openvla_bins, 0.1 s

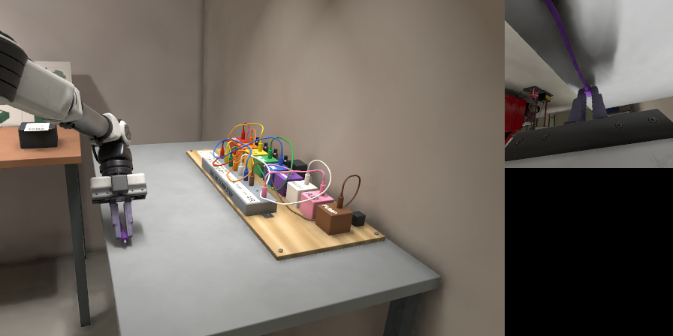R -269 135 827, 20 93 -29, 92 -8 39, 12. Base. Camera 443, 6 -94 -33

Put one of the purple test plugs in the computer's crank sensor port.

133 112 125 132 135 132 0 128 128 128
